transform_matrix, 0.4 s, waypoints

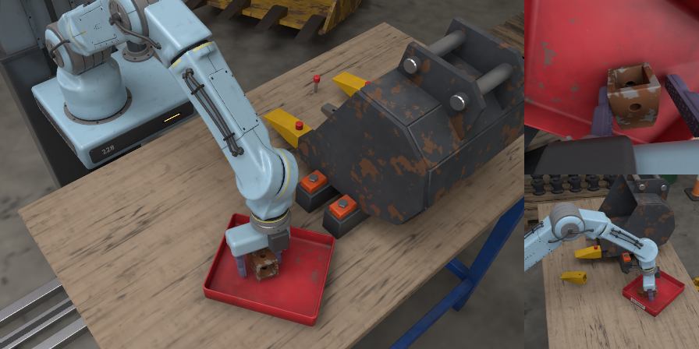R 707 31 25, 19 -6 -98, -30 -95 0, 56. Camera 1068 -290 803, -51 42 -75, 63 77 0
matrix: 0.933 -0.303 0.193 0.707 -0.296 -0.953 -0.064 0.031 0.203 0.002 -0.979 0.025; gripper: 0.056

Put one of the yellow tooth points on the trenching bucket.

matrix: 0.928 -0.319 0.192 0.694 -0.312 -0.948 -0.067 0.041 0.204 0.002 -0.979 0.068
